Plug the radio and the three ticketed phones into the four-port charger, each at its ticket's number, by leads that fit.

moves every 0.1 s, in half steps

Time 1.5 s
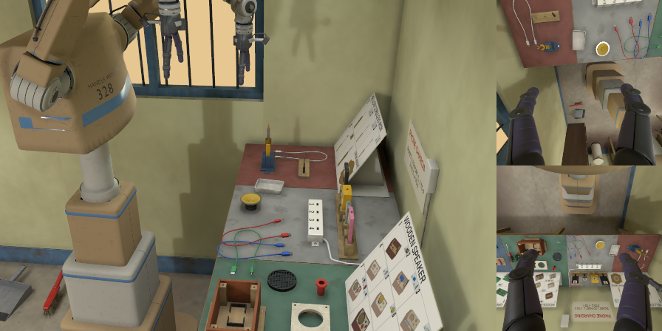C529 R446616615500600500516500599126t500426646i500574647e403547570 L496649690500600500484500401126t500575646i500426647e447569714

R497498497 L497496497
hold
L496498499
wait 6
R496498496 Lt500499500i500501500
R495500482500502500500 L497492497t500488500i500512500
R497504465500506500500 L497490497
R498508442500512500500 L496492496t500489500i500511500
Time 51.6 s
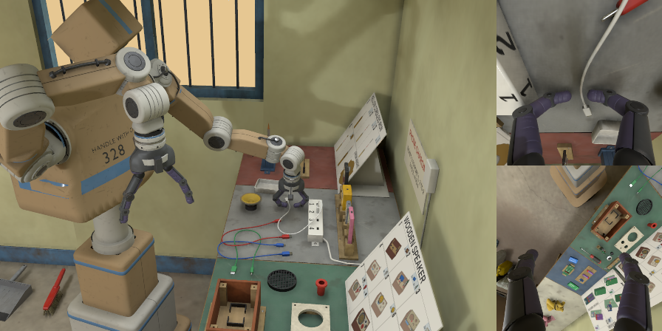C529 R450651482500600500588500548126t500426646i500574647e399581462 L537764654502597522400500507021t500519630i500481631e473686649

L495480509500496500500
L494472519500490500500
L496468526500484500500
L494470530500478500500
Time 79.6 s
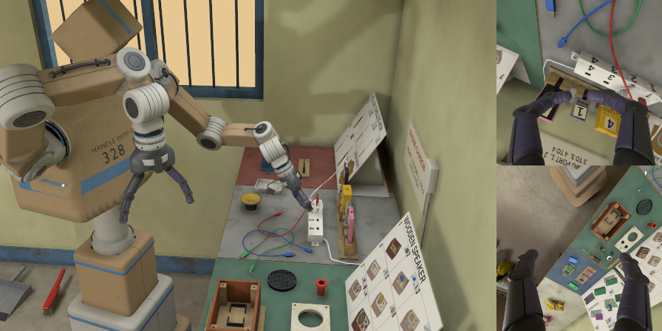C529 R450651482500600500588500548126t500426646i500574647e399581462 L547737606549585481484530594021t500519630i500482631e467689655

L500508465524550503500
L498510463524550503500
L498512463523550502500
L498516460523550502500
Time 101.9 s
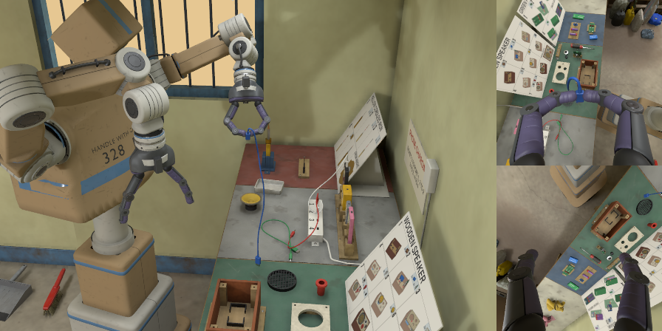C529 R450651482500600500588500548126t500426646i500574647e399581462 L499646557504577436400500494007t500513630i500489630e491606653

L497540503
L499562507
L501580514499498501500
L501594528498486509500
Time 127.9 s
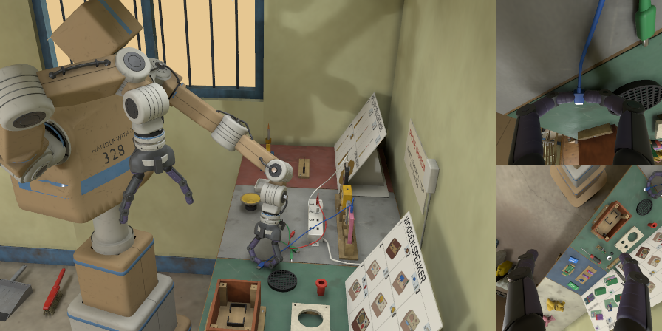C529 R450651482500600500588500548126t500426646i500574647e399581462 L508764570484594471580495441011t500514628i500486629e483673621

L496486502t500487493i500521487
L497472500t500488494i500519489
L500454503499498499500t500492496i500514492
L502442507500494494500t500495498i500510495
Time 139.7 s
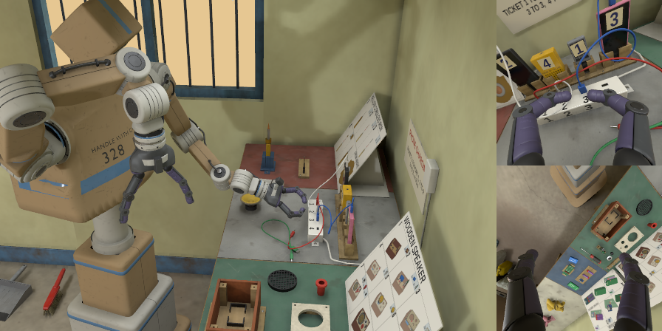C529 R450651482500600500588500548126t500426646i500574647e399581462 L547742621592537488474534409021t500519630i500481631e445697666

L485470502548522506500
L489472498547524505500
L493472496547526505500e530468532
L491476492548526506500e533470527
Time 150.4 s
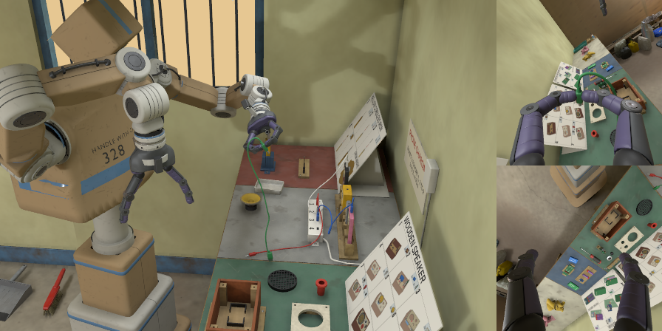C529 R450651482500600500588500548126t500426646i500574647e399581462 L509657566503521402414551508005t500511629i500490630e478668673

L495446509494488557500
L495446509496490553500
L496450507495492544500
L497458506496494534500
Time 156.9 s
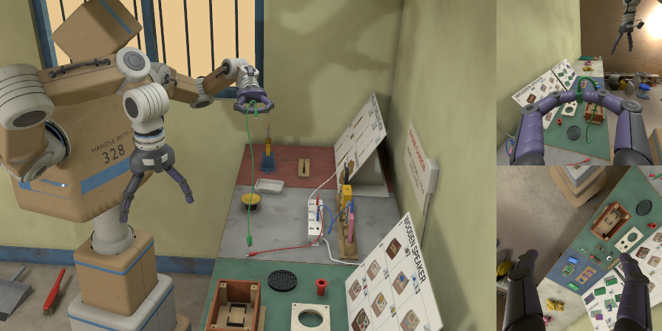C529 R450651482500600500588500548126t500426646i500574647e399581462 L504649602511509401401500489005t500511629i500490631e452668695

L493566583493494499500t500486491i500523484
L514578569494492500500
L537582555497488500500
L560580544504476504500t500485490
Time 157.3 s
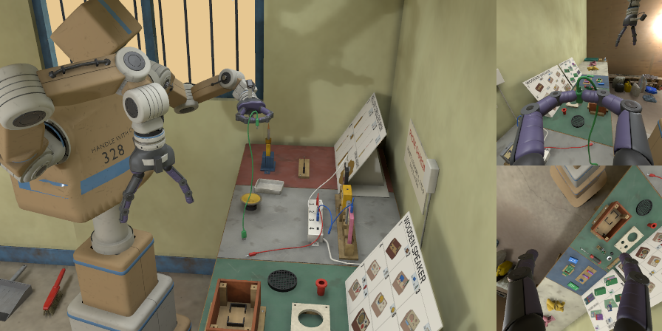C529 R450651482500600500588500548126t500426646i500574647e399581462 L508664618518505402402500482005t500511629i500490631e440673696

L573570536510466509500
L578562530512458511500
L584558527515452511500
L586552524515448511500
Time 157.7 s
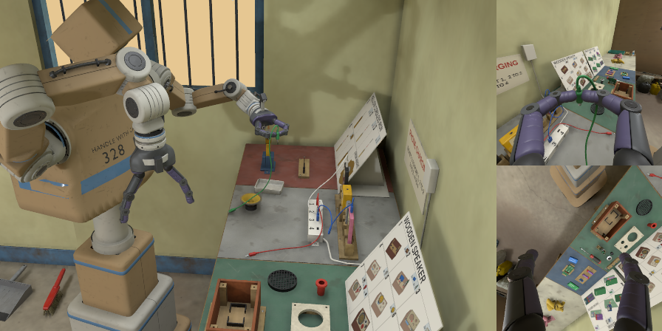C529 R450651482500600500588500548126t500426646i500574647e399581462 L525679625543514411410496456005t500511629i500489631e439676694

L589550521513444512500
L587550519512444511500
L586550518510444509500
L587552517509442508500
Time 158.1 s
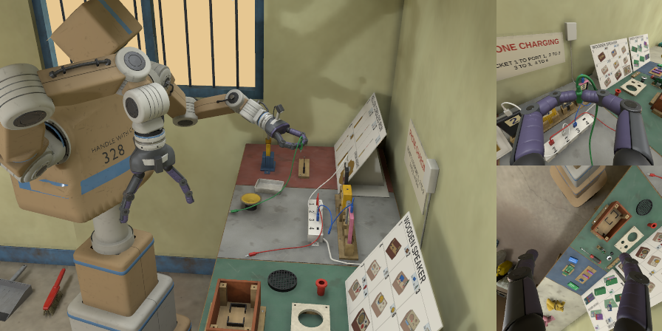C529 R450651482500600500588500548126t500426646i500574647e399581462 L545691631572525435434494425005t500511629i500489631e442684687

L586554512510442507500
R496498499 L587558511509444505500
L585560507507448504500
L584568503506452505500e544532403
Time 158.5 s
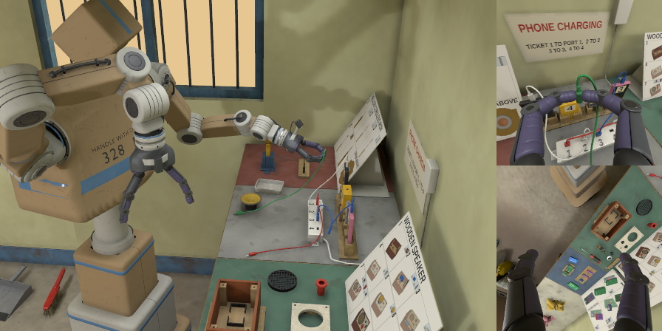C529 R450651482500600500588500548126t500426646i500574647e399581462 L565705635590531469468497405005t500511629i500489631e448693670

L578572500506458505500e550516408
L568568499504470501500
L556560497503484500500
L540544498
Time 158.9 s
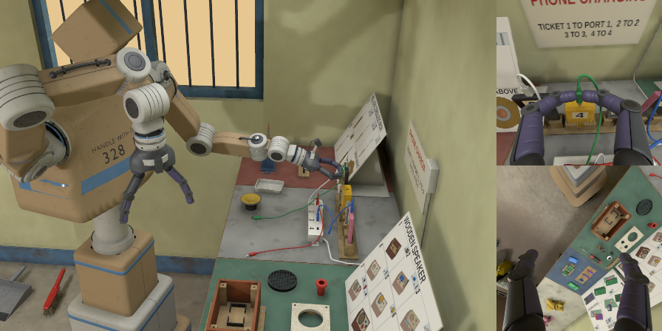C529 R450651482500600500588500548126t500426646i500574647e399581462 L581720636593534489488500401005t500511629i500489631e459694655

L527532497
L514518496
L507508495t500487491i500522485
L503502497t500490494i500517489
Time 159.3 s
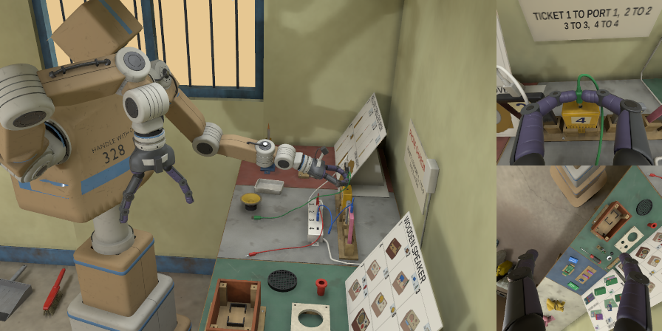C529 R450651482500600500588500548126t500426646i500574647e399581462 L585726635593534490489500401005t500511629i500489631e464692651

Lt500493496i500512493
hold
hold
hold
L499500499500500492500
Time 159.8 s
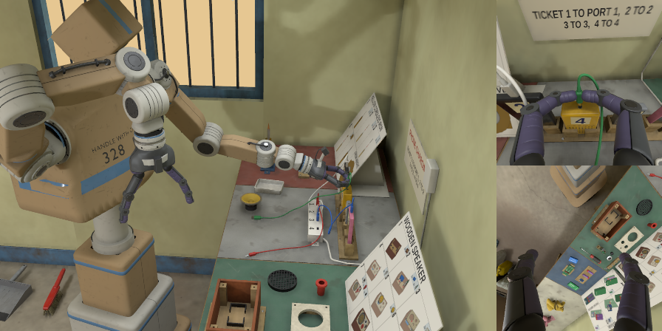C529 R450651482500600500588500548126t500426646i500574647e399581462 L585726635593534490489500401005t500511630i500489631e464692651

L500504500498500485500
L499506499
L497506500
L497506500
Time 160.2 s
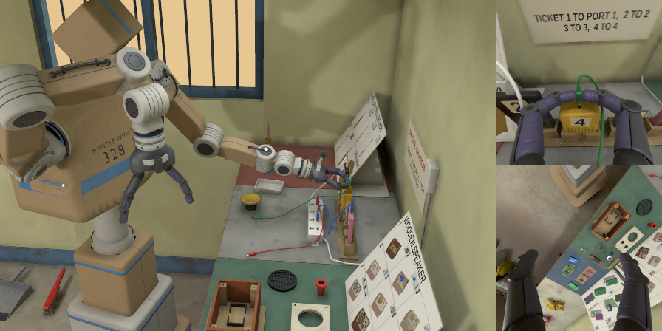C529 R450651482500600500588500548126t500426646i500574647e399581462 L586728635595528489489500401005t500511630i500489631e464693649

L497506500
L497506500
L497508500
L497510500500500500500t500492496i500513492
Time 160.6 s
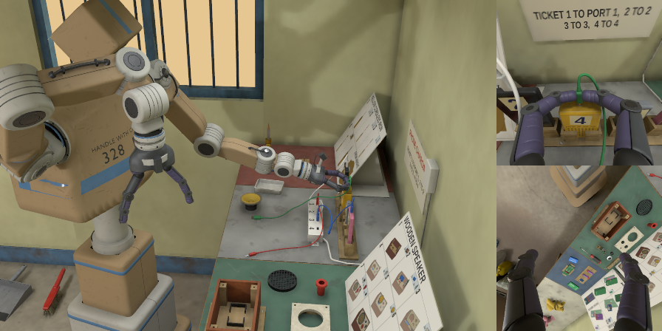C529 R450651482500600500588500548126t500426646i500574647e399581462 L586729635596527489489500401005t500511630i500489631e465692648

L497512500t500491495i500516491
L497516500t500489494i500518489
L497518500t500488493i500520487
Lt500486491i500522485
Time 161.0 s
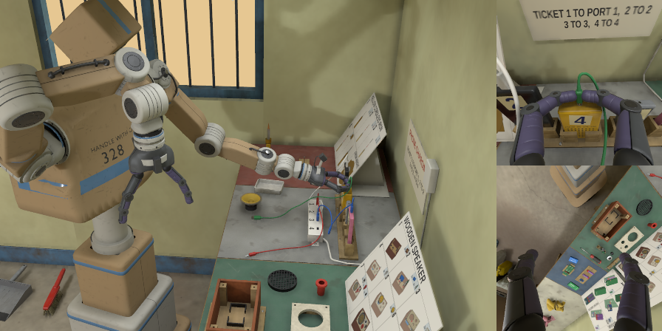C529 R450651482500600500588500548126t500426646i500574647e399581462 L586730635596526489489500401005t500511630i500489631e466691647

Lt500485490i500524483
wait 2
L494516500
L492518500
L492520500
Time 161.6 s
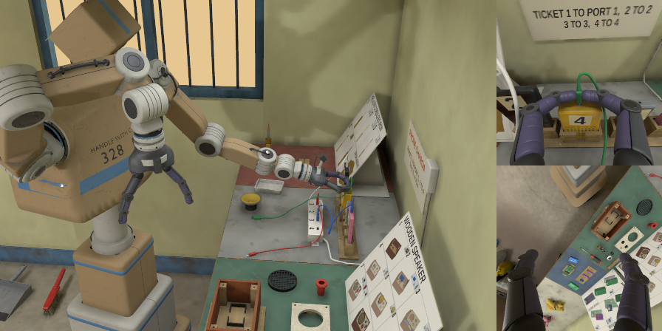C529 R450651482500600500588500548126t500426646i500574647e400581462 L586731635596527490489500401005t500511630i500489631e467691647

hold
L494514500
hold
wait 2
L496506502500500500500t500487491i500521485
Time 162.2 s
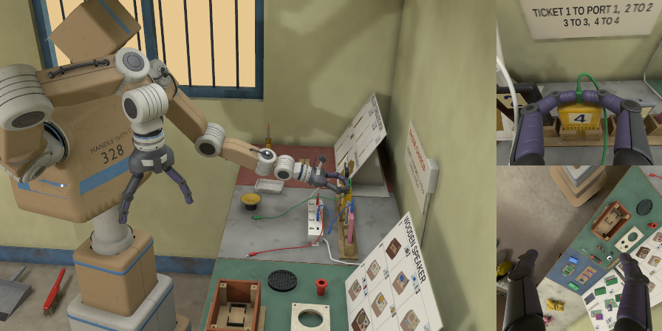C529 R450651482500600500588500548126t500426646i500574647e400581462 L586731635596526490489500401005t500511629i500489631e467691647

L497498500t500496496i500510492
L497496500t500505499i500496498
Lt500509501i500491500
L489492501t500510502i500490501
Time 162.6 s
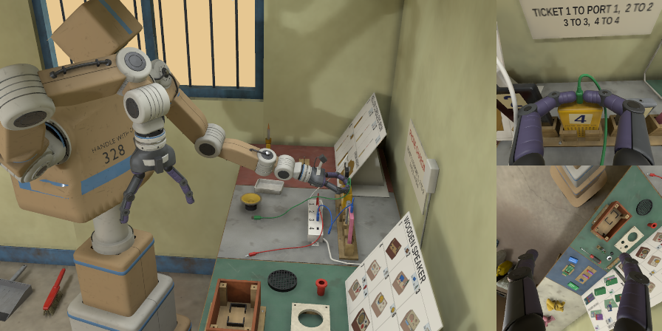C529 R450651482500600500588500548126t500426646i500574647e399581462 L586732635596527490489500401011t500515629i500487629e466692647

L480482501t500508502
L466472505t500504501i500497501
L454460507t500499500
L445442507500500506500e447518544
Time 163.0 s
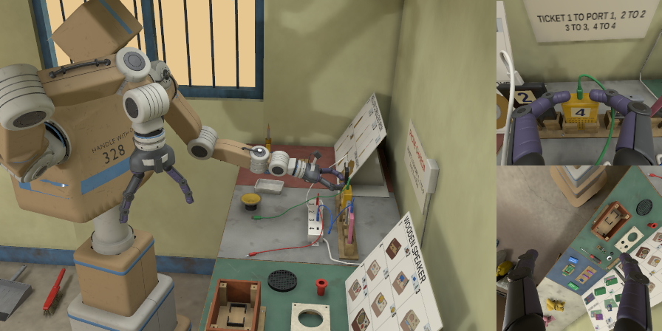C529 R450651482500600500588500548126t500426646i500574647e399581462 L580727636596527490489500401025t500522631i500480631e457696652

L438430506504500514500
L426448501509500529500
L416476497512502540500
L413504497514502547500
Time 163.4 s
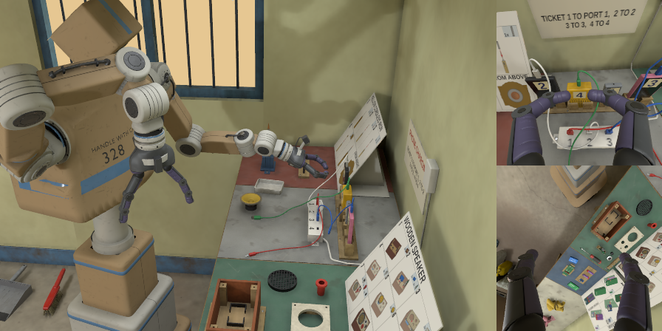C529 R450651482500600500588500548126t500426646i500574647e399581462 L564717636588546491489503401023t500520630i500480631e447698661

L421524499512502549500
L426532498513502552500
L433534499513502552500
L436534499513502555500
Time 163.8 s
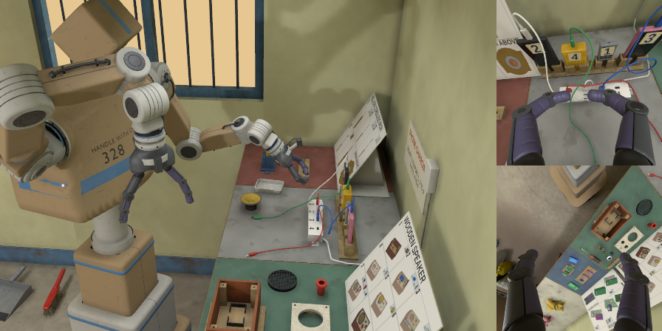C529 R450651482500600500588500548126t500426646i500574647e399581462 L548724636567574496486507401023t500520630i500480631e448700654

L436536496513504555500
L436538491511506553500
L434540489510506555500
L434538492510506555500
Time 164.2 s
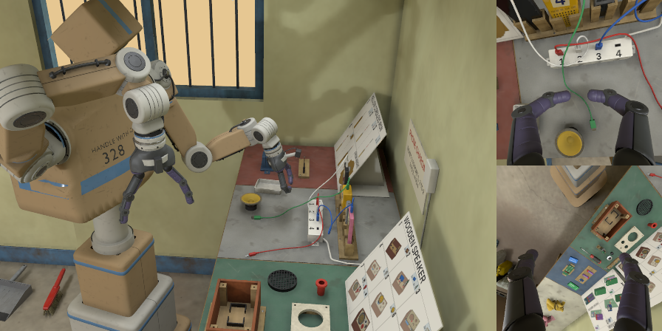C529 R450651482500600500588500548126t500426646i500574647e399581462 L533733636535594501480508402023t500520630i500480631e456698629

L433540494509506556500
L430546494507506555500
L429550495507506552500e502500515
L432550498505504545500e486510530
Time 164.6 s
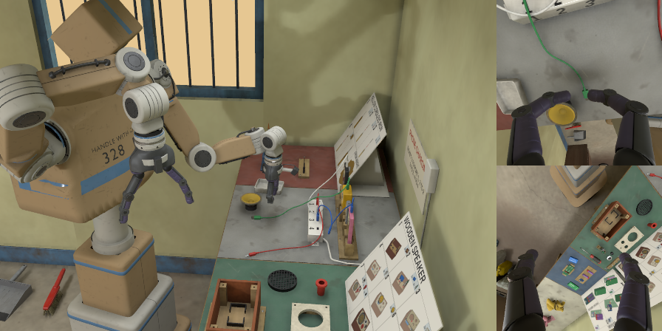C529 R450651482500600500588500548126t500426646i500574647e399581462 L518744635496600505473504404023t500520630i500480631e458696627

L439548499503502535500e483512531
L455538500503502524500e488508522
L470524500501502514500
L483514501502502507500
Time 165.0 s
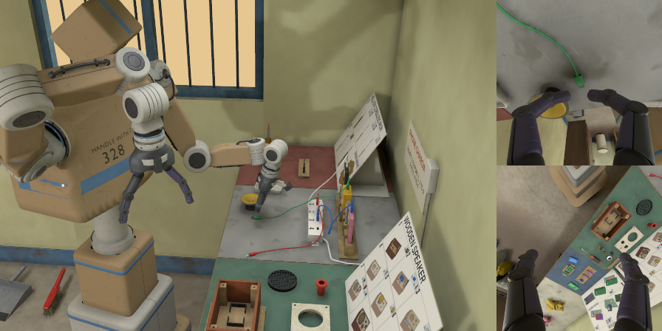C529 R450651482500600500588500548126t500426646i500574647e399581462 L508752635477597507471500404023t500520630i500480631e455698632

L490506502500500503500
L494502500
hold
L497498500
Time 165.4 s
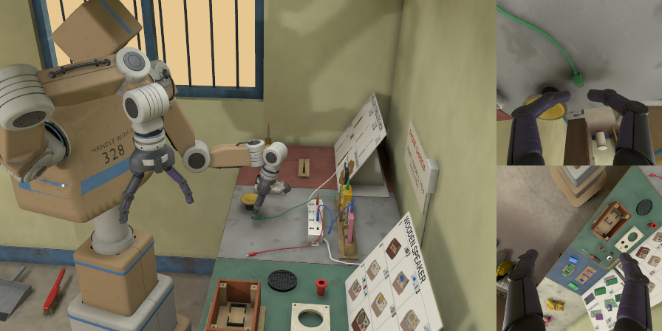C529 R450651482500600500588500548126t500426646i500574647e399581462 L506754635476597507471500404023t500520630i500480631e455699632

hold
hold
L504510501502502504500
L509524502503502508500
L507532504505502512500
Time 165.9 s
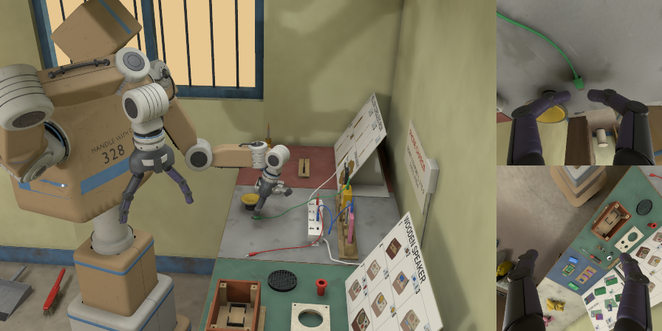C529 R450651482500600500588500548126t500426646i500574647e399581462 L507757635472596509470500405023t500520630i500480631e458697634

L503530503505504515500
L497526500505504515500
L494522500505502512500
L492514500503500508500
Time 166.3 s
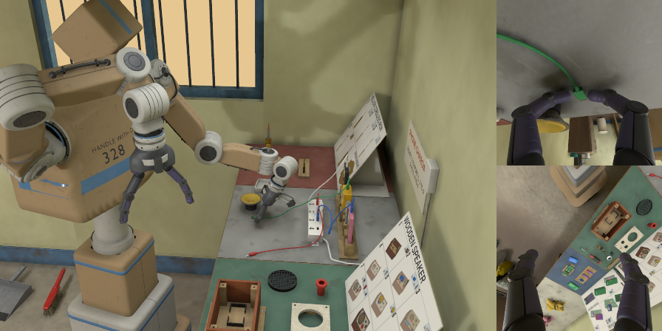C529 R450651482500600500588500548126t500426646i500574647e399581462 L507763635462592513468500405023t500520630i500480631e466692637

L491506498500496503500
L493502496500492500500
L493502496500490500500
L494500497500492500500
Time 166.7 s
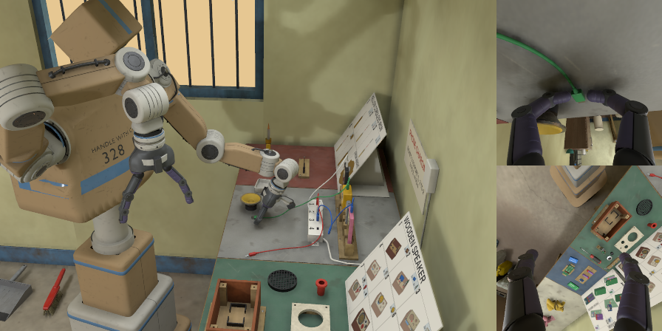C529 R450651482500600500588500548126t500426646i500574647e399581462 L507764635459590512472501404021t500519629i500481630e467692637

Lt500502501i500500501
hold
hold
L491500498t500502501
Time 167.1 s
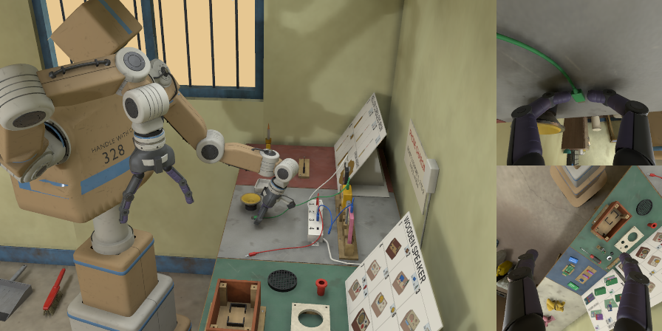C529 R450651482500600500588500548126t500426646i500574647e399581462 L506764635459591512474501403022t500519629i500481630e467692637

L490500496t500503501
Lt500503502
hold
hold
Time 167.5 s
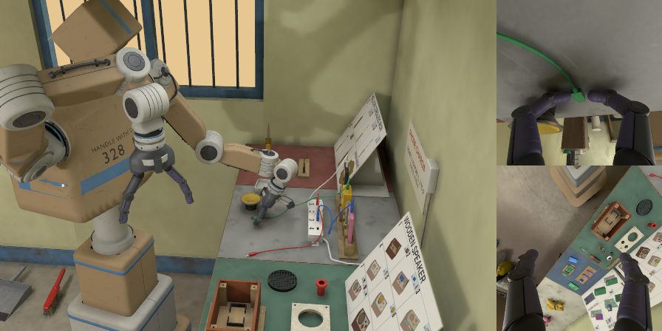C529 R450651482500600500588500548126t500426646i500574647e399581462 L506764634459591512474501403023t500520629i500481630e466692636

Lt500496501i500504501
hold
Li500505500
Lt500497500i500505500
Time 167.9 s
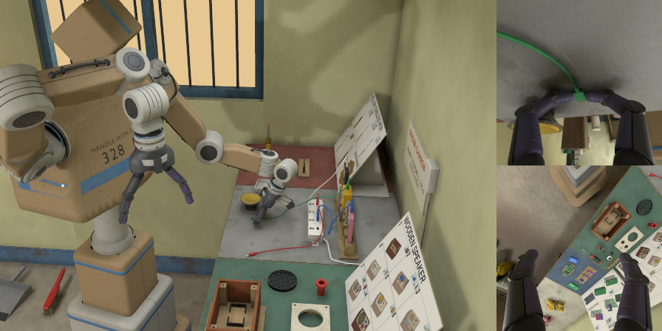C529 R450651482500600500588500548126t500426646i500574647e399581462 L506764634459591512474501403016t500516630i500484630e466692636

Li500505500
Lt500499499i500504498
Lt500494496i500512493
Lt500488492i500519487
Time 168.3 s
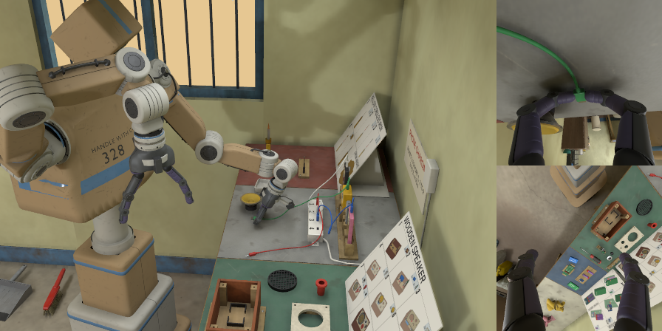C529 R450651482500600500588500548126t500426646i500574647e399581462 L506764634459590512474500403012t500516629i500487629e466693636

L499492499t500487492i500520487
L501482496t500486492i500520488
L507472490500500494500t500487493i500518490
L509466484499502483500t500491496i500513494
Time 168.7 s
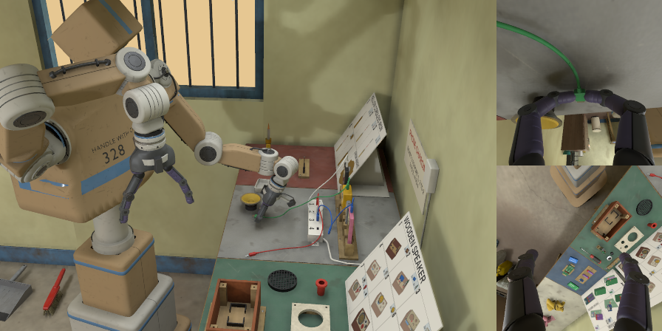C529 R450651482500600500588500548126t500426646i500574647e399581462 L507761633462592511474501404011t500515629i500487629e465693635

L512460484497502470500t500494497i500509496
L516458482494502459500t500493496i500512494
L519460482492502452500t500491495i500514493
L523466483492502449500t500490494i500516491
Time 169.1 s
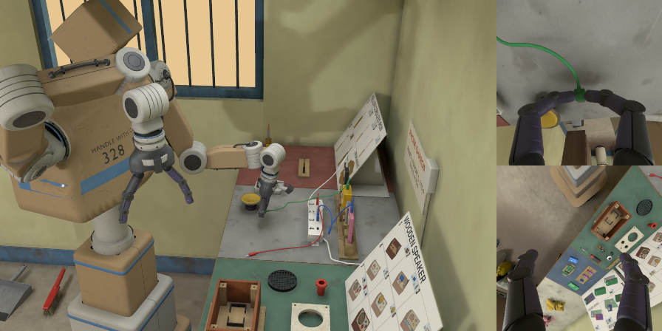C529 R450651482500600500588500548126t500426646i500574647e399581462 L512753629493599508473505404011t500515629i500487630e453700632

L529470483492500447500t500488493i500518489
L533474484492500447500t500487492i500520488
L536478487493500445500t500486491i500521486
L539482489491500444500t500485491i500522486
